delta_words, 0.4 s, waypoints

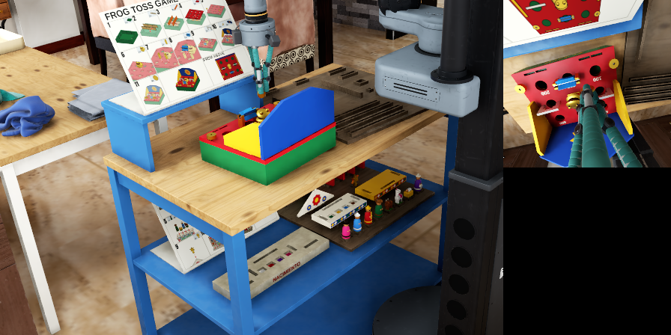R -21 643 1727, 0 100 -1, 28 1 96, 10. Base. Camera 816, -4 46 89, 100 8 0

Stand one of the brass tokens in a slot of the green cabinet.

R left 129 down 5 near 62 ccw 1 close 9
